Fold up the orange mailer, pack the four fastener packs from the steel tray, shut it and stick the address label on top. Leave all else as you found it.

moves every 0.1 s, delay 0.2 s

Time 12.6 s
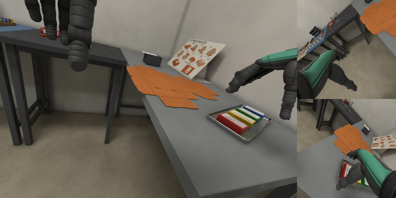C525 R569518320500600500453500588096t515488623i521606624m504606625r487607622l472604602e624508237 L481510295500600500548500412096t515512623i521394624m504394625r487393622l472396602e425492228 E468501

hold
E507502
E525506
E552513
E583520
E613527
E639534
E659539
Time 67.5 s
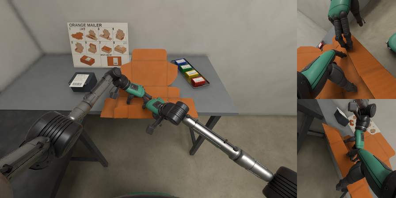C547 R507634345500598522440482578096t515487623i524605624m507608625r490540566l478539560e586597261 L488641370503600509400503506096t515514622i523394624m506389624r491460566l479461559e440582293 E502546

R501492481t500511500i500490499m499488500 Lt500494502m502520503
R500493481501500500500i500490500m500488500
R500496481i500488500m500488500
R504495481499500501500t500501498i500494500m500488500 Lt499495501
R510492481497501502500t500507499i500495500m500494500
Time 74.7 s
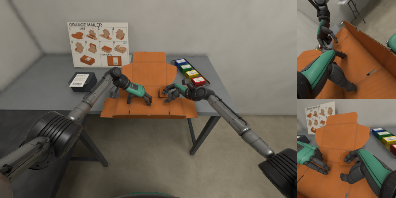C547 R526633375429571501502500600042t515518624i524575625m506575625r490541566l478539560e587592270 L488640370503600508400503506096t515512622i523394624m507393625r491460566l479461559e440582293 E502546

R545512488
R544512485
R540507475
R532502465
R518498456e531487459
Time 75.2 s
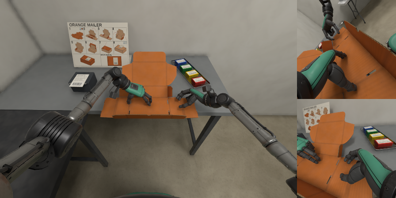C547 R547635365429571502502499600042t515518624i524576625m506575625r490541566l478539560e598591259 L488640370503600508400503506096t515511622i523394624m506393625r491460566l479461559e440582293 E502546

R505498451499500501500
R498499448
R496500450
R487500461
R478501477
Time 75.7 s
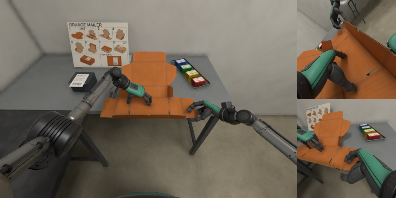C547 R556635346429571502502499600042t515518624i524576625m506575625r490541566l478539560e612584239 L488640370503600508400503506096t515512622i523394624m506394625r491460566l479461559e440582293 E502546

R475501500
R478502518
R484502531
R487503534
R486502530
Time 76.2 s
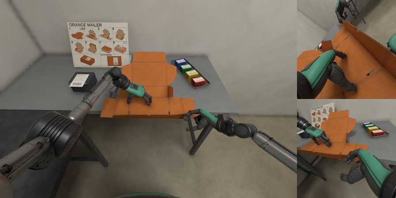C547 R547634334429571501502500600042t515518624i524575625m506575625r490541566l478539560e613583234 L488640370503600508400503506096t515511622i523394624m506393625r491460566l479461559e440582293 E502546

R481502523
R476503514
R474503506i500501501
R474501499
R476499497
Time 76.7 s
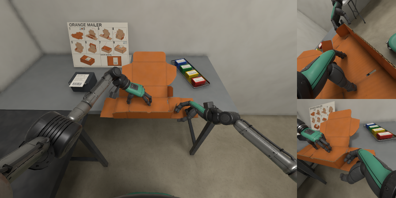C547 R538635346429570501502500600042t515518624i524575625m506575625r490541566l478539560e604591245 L488640370503600508400503506096t515512622i523394624m506393625r491460566l479461559e440582293 E502546

R478498496i500501500
R480498495
R483500494
R486502495 Lm501514503
R494502500i500499500
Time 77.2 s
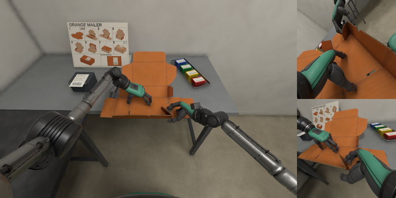C547 R528635344429571501502500600042t515518624i524576626m506575625r490541566l478539560e599595245 L488640370503600508400503506096t515512622i523394624m506393625r491460566l479461559e440582293 E502546

R502500507
R513498515
R522498519
R534501516
R543506510
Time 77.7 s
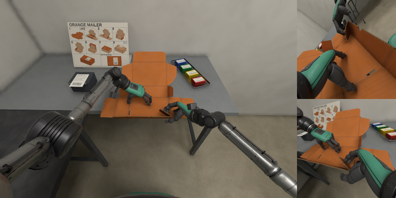C547 R526634344429571501502500600042t515518624i524576626m506575625r490541566l478539560e599595245 L488640370503600508400503506096t515512622i523394624m506393625r491460566l479461559e440582293 E502546

R549508506
R546508505
R530505504
hold
R501502502
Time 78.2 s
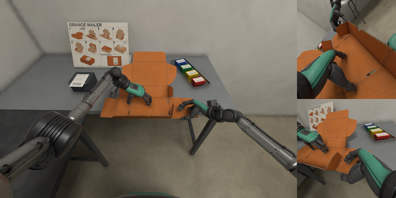C547 R546636348429570501502500600043t515518624i524576626m506575625r490541566l478539560e606589245 L488640370503600508400503506096t515512622i523394624m506394625r491460566l479461559e440582293 E502546

R499502502
hold
hold
hold
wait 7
Lm501513502
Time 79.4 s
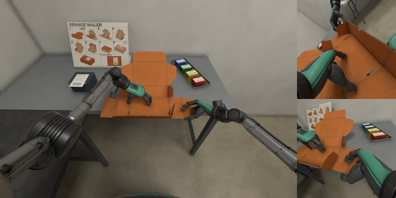C547 R549636349429570501502500600043t515518624i524576626m506575625r490541566l478539560e607588245 L488640370504600508400503506096t515512622i523394624m506394625r491460566l479461559e440582293 E502546

hold
R500501501502498497500t500495500i500505500m500506500
R502501497507496492500t500489500i500511500m500511500
R503500495511494488500t500484500i500516500m500516500
R503501494512493486500t500482500i500517500m500517500
R502501494512493486500t500482499i500514500m500518500 Lm501513503
R503501493512493486500t500485498i500514498m500515500
R503500493512493486500
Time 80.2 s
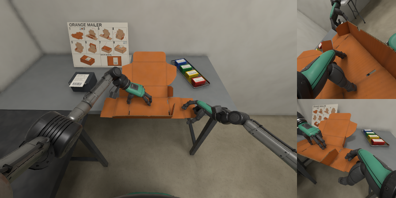C547 R550636346440579506493487599074t515502625i524592626m506591625r490541566l478539560e609586243 L488640370503600508400503506096t515512622i523394624m506394625r491460566l479461559e440582293 E502546

R503501494512493486500
R502501494512493486500
R503501494512493486500
R503501493512493486500
R502502493511493486500
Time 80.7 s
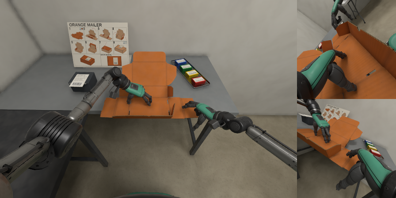C547 R553637343460590518476471593096t515488623i524606624m506606625r490541566l478539560e613583238 L488640370503600508400503506096t515512622i523394624m506394625r491460566l479461559e440582293 E502546

R502503493511494486500
R503502493512494487500
R503502493512493487500
R503502493512493486500
R502503493511493486500
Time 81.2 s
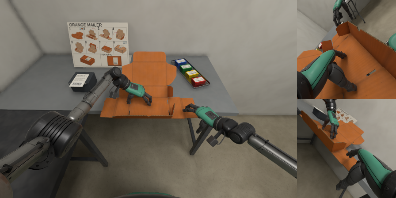C547 R555637339479592534458461582096t515488623i524606624m506606625r490541566l478539560e614582232 L488640370503600508400503506096t515512622i523394624m506394625r491460566l479461559e440582293 E502546

R503504493511493486500
R503507492511493486500
R503512490510492485500
R501521489507493486500
R500530490503493487500 Lm501513503
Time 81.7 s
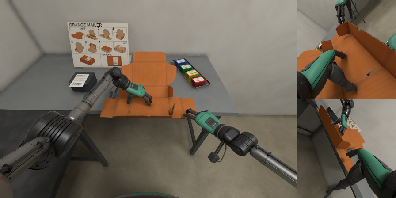C547 R557638335495587549440458568096t515488623i524606624m506606625r490541566l478539560e613582225 L488640370503600508400503506096t515512622i523394624m506394625r491460566l479461559e440582293 E502546

R499535496501495490500
R500533507500498494500
R499527516500500497500
R500520521
R500514523499499499500
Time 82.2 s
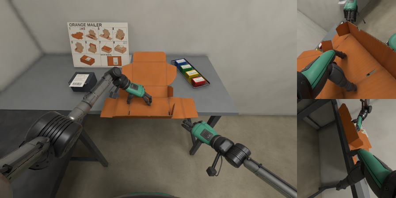C547 R558650331507582556425467557096t515488623i524606624m506606625r490541566l478539560e610586224 L488640370503600508400503506096t515512622i523394624m506394625r491460566l479461559e440582293 E502546

R501509523499499499500
R501505519
R500502511
R500501506500500500500 Lm502513503
R499500503
